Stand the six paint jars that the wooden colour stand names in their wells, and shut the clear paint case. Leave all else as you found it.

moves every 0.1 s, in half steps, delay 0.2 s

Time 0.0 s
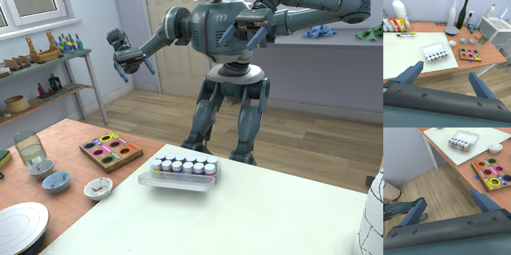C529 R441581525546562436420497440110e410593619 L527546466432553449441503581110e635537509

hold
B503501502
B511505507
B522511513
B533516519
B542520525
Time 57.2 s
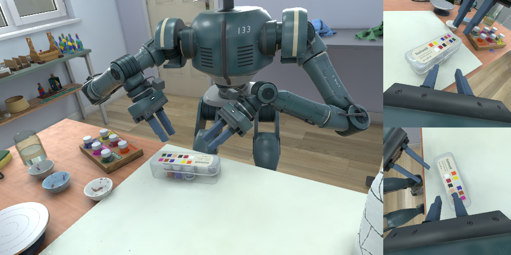C529 R473594425540589478455499411033e409578488 L503605428421556474469499595044e612609448

R473472527502532499540 L543480489502502493532
R476476524502528499535 L527486494
R482482518500522500500 L513494496
R486488510500514500500
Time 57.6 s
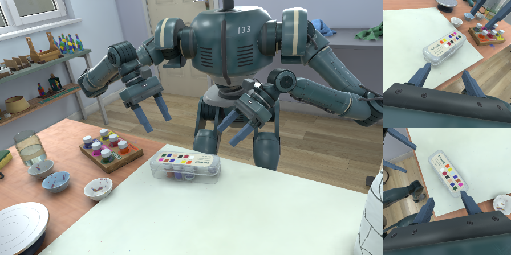C529 R468587431534589470434500425069e404574495 L514599425424561477470499595080e623600445

R493494504
R498498501502502499500
hold
R500502500500500500500
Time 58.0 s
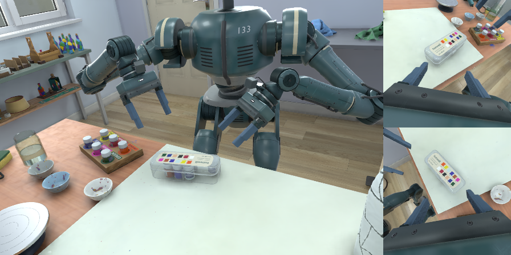C529 R465585433532589467428500431090e402572499 L515599425424561477470499595090e624598445

hold
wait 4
L502500501
hold
hold
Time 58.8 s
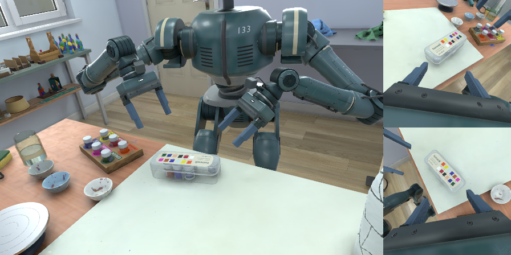C529 R465585433532589467428500431090e402572499 L515599425424561477470499595090e624598445

hold
hold
hold
hold
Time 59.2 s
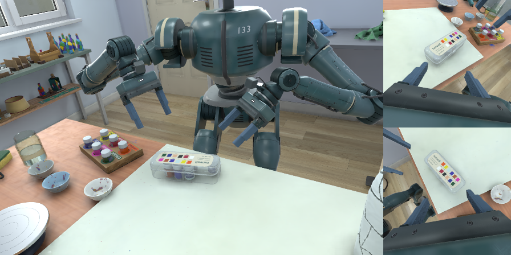C529 R465585433532589467428500431090e402572499 L516599425424561477470499595090e625598445

hold
hold
hold
hold
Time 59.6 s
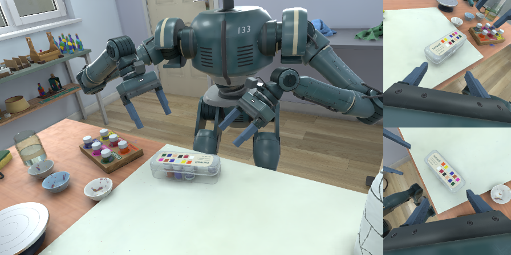C529 R465585433532589467428500431090e402572499 L516599425424561477470499595090e625598445

hold
hold
hold
hold
